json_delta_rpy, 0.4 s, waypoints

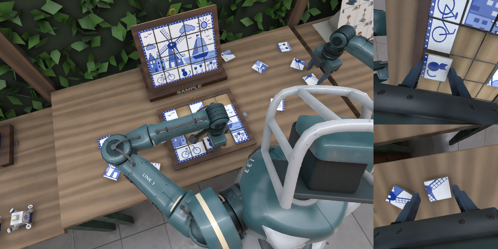R 359 -489 39, 0 1 -100, -100 8 0, 69. L 297 53 44, 1 -1 -100, 99 -16 1, 54. Base. Camera 37 261 864, 40 -17 -90, -46 -89 -4

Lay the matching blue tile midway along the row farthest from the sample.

{"right": {"position": {"x": 1.0, "y": 2.1, "z": -0.1}, "rotation": {"roll": -0.1, "pitch": 0.0, "yaw": 0.2}}, "left": {"position": {"x": 0.3, "y": 0.1, "z": 0.1}, "rotation": {"roll": 0.0, "pitch": 0.1, "yaw": 0.1}, "grip": 0.42}, "base": {"forward": 0.0, "left": -0.2, "turn_left": 0.0}}
